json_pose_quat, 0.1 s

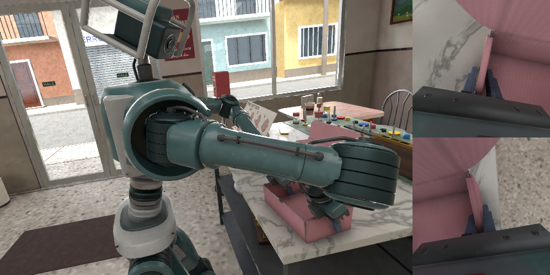R 484 -186 29, 40 1 -91, 2 -100 0, 9. L 480 47 26, 47 14 -87, 3 -99 -15, 19. Base. Camera 14 -673 530, 22 93 -30, 96 -26 -11
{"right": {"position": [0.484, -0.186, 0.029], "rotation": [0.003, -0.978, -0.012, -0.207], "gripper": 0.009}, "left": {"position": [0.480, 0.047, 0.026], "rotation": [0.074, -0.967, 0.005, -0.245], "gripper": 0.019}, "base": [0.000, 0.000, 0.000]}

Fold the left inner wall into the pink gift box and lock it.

{"right": {"position": [0.484, -0.187, 0.028], "rotation": [0.009, -0.978, -0.015, -0.210], "gripper": 0.000}, "left": {"position": [0.481, 0.049, 0.017], "rotation": [0.083, -0.964, 0.003, -0.252]}}
